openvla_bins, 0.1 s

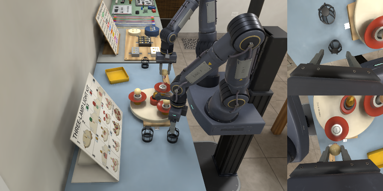R 122 -135 1324, -2 79 61, -100 0 -4, 35. L 143 134 1059, -2 79 61, 33 -57 75, 74. Base. Camera 854, 2 -79 -61

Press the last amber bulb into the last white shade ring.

126 136 120 128 128 128 59 128 128 128 128 128 128 172 128 128 128
